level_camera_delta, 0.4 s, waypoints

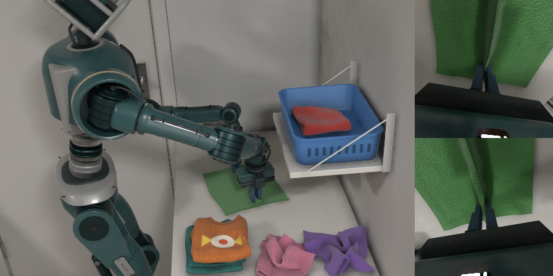R 74 1069 1541, -3 99 12, 96 0 27, 10. L 18 1069 1728, 2 99 -11, -96 -1 -26, 7. Base. Camera 1845, -4 48 88, 100 8 0

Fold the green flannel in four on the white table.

R497488498502501490496 L497489500502500491497 B500500500
